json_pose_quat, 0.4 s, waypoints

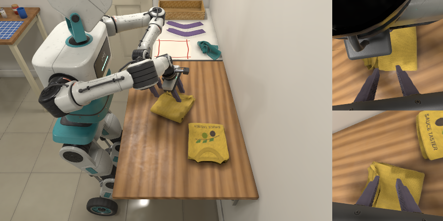R 465 111 98, 31 19 -93, -28 -92 -28, 47. L 349 140 96, 27 18 -95, -28 -92 -26, 47. Base. Camera 458 -787 956, -5 68 -74, 100 7 0
{"right": {"position": [0.465, 0.111, 0.098], "rotation": [0.123, -0.969, 0.163, -0.138], "gripper": 0.047}, "left": {"position": [0.349, 0.140, 0.096], "rotation": [0.111, -0.974, 0.159, -0.120], "gripper": 0.047}, "base": [0.000, 0.000, 0.000]}

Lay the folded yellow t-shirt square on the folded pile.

{"right": {"position": [0.433, 0.018, 0.080], "rotation": [0.051, -0.957, 0.213, -0.191]}, "left": {"position": [0.311, 0.069, 0.080], "rotation": [0.048, -0.958, 0.212, -0.187]}}
